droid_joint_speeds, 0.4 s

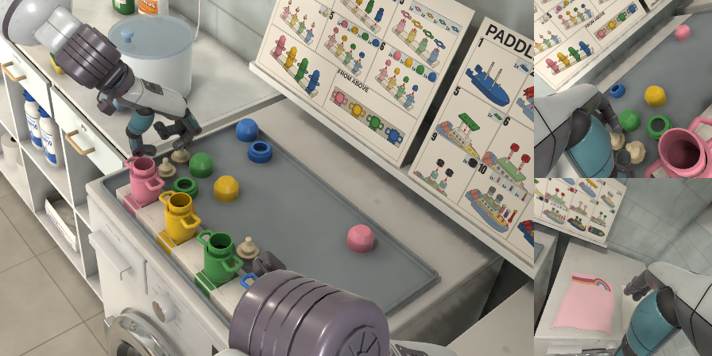R joints 104 65 -72 103 -113 72 -142, 770 -378 303, 1 0 -100, 100 0 1, 119, tips 21 -14 152, 30 130 154, 6 130 154. L joints 121 71 -124 118 -139 53 -101, 657 377 62, 1 0 -100, -99 -17 -1, 17, tips 24 -31 133, 26 -83 135, 9 -54 93. Torso joints 492. Camera 531 -653 912, 23 71 -66, 96 -26 6

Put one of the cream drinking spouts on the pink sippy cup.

[0.00, 0.00, 0.00, 0.00, 0.00, 0.00, 0.00, 0.00, 0.000, 0.000, 0.000, 0.000, 0.000, 0.000, 0.000, 0.000, 0.000, -0.01, 0.00, 0.00, -0.01, -0.01, -0.01, 0.01, 0.89, 0.001, -0.004, 0.001, 0.002, 0.006, 0.002, 0.000, 0.001, 0.000, 0.000]
